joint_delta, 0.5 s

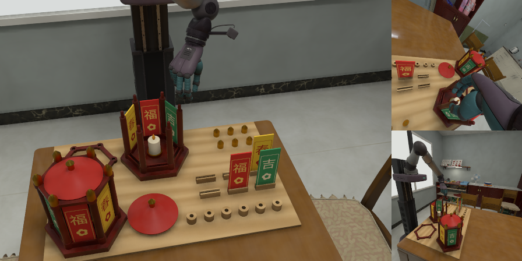R joints 28 71 56 120 63 -76 -38, 465 62 1056, -1 5 -100, 73 -68 -4, 23, tips 15 28 124, 24 66 125, 6 65 125, -10 40 66, -21 39 60. Torso joints 955. Base. Camera 1427 -115 1756, -74 15 -65, 19 98 0

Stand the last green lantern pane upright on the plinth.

R376548492309461611274501t500499500i500499500m500500500r500500500l500501500 T501
